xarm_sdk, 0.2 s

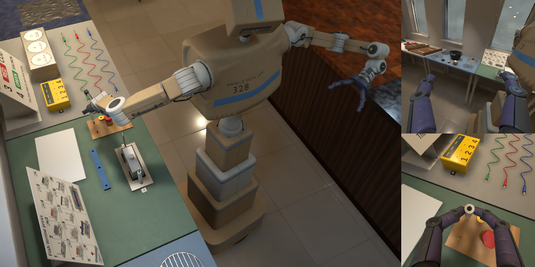R -479 -545 130, -66 -13 -74, -19 98 0, 11, tips 0 -12 146, 0 15 146. L 346 301 449, 17 -98 -14, -96 -20 19, 126, tips 0 75 146, 0 -74 147. Base. Camera 864 -828 1528, -50 37 -78, 57 82 3
right.set_servo_cartesian([-479.0, -545.3, 129.9, 179.9, -42.0, -169.0])
right.set_gripper_position(72)
right.move_thumb(0.0, -11.9, 145.5)
right.move_index(0.0, 15.3, 145.9)
left.set_servo_cartesian([346.3, 301.0, 449.3, 125.7, -76.4, -24.7])
left.set_gripper_position(850)
left.move_thumb(0.0, 74.6, 146.0)
left.move_index(0.0, -74.1, 146.5)
base.move(0.0, 0.0, 0.0)

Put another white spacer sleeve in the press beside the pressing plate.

right.set_servo_cartesian([-464.3, -541.8, 153.3, 179.9, -42.0, -170.8])
right.set_gripper_position(0)
right.move_thumb(0.0, 3.8, 138.4)
right.move_index(0.0, -9.5, 133.9)
left.set_servo_cartesian([346.0, 301.1, 449.4, 125.8, -76.3, -24.8])
base.move(0.0, -0.1, 0.0)
